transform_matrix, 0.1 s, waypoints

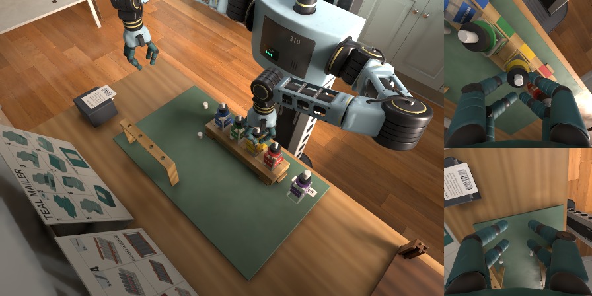R 433 -363 1025, 0 0 -100, -98 21 0, 30, tips 18 -23 131, 19 23 131, -19 23 131, -19 -23 131. L 345 108 949, 0 0 -100, -70 71 0, 26, tips 19 21 131, 19 -21 131, -19 -8 128, -19 10 128. Base. Camera 803 404 1659, -40 -40 -83, -71 70 1
right matrix: -0.207 -0.978 -0.003 0.433 -0.978 0.207 0.000 -0.363 0.001 0.003 -1.000 1.025; gripper: 0.030; thumb: 0.018 -0.023 0.131; index: 0.019 0.023 0.131; middle: -0.019 0.023 0.131; ring: -0.019 -0.023 0.131
left matrix: -0.710 -0.704 -0.001 0.345 -0.704 0.710 -0.003 0.108 0.003 -0.001 -1.000 0.949; gripper: 0.026; thumb: 0.019 0.021 0.131; index: 0.019 -0.021 0.131; middle: -0.019 -0.008 0.128; ring: -0.019 0.010 0.128
base: 0.000 0.000 0.000

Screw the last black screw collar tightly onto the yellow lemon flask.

right matrix: -0.207 -0.978 0.004 0.433 -0.978 0.207 0.004 -0.363 -0.005 -0.003 -1.000 1.025; gripper: 0.031; index: 0.019 0.024 0.131
left matrix: -0.908 -0.419 -0.003 0.349 -0.419 0.908 -0.001 0.104 0.003 0.000 -1.000 0.949; gripper: 0.010; thumb: 0.019 0.014 0.129; index: 0.019 -0.009 0.127
base: 0.001 0.000 0.000
